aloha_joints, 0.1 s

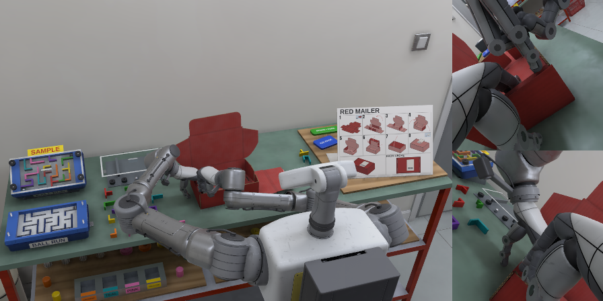R joints 60 8 -61 98 8 -81 65, 642 188 91, 32 14 -94, 87 35 35, 0, tips 22 47 87, 18 53 135, 6 47 81, -11 44 72. L joints 65 53 -58 77 121 -65 -63, 701 199 25, 1 -18 -98, -3 98 -18, 44, tips 14 -21 134, 25 -81 135, 7 -81 135, -11 -82 131. Torso joints 660. Base. Camera -761 495 1274, 79 -23 -57, -27 -96 1
[1.133, 0.919, -1.016, 1.337, 2.111, -1.127, -1.099, 0.42, 0.014, -0.021, 0.134, 0.025, -0.081, 0.135, 0.007, -0.081, 0.135, -0.011, -0.082, 0.131, 1.056, 0.140, -1.072, 1.705, 0.136, -1.407, 1.133, 0.00, 0.022, 0.047, 0.087, 0.018, 0.053, 0.135, 0.006, 0.047, 0.081, -0.011, 0.044, 0.072, 0.660, 0.000, 0.000, 0.000]

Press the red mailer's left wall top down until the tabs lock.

[1.135, 0.913, -1.015, 1.323, 2.113, -1.133, -1.105, 0.42, 0.014, -0.021, 0.134, 0.025, -0.081, 0.135, 0.007, -0.081, 0.135, -0.011, -0.081, 0.131, 1.047, 0.137, -1.085, 1.675, 0.144, -1.391, 1.130, 0.00, 0.022, 0.047, 0.086, 0.017, 0.059, 0.136, 0.006, 0.047, 0.080, -0.011, 0.044, 0.072, 0.659, 0.000, 0.000, 0.000]
